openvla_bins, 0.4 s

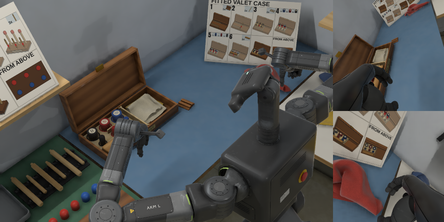R 527 -138 2178, 7 71 70, 66 -56 50, 55, tips 15 12 124, 24 82 125, 6 82 125, -10 41 66, -21 39 60. L -86 131 1769, 4 72 69, -14 69 -71, 40, tips 15 -19 124, 24 -74 125, 6 -74 125, -10 -40 66, -21 -39 60. Base. Camera 1496, -5 -72 -69

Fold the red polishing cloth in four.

131 132 132 128 130 130 147 128 128 128 128 128 128 128 128 128 128 128 128 128 128 128 128 128 128 128 128 128 109 128 128 128 128 128 128 128 128 128 128 128 128 128 128 128 128 128 128
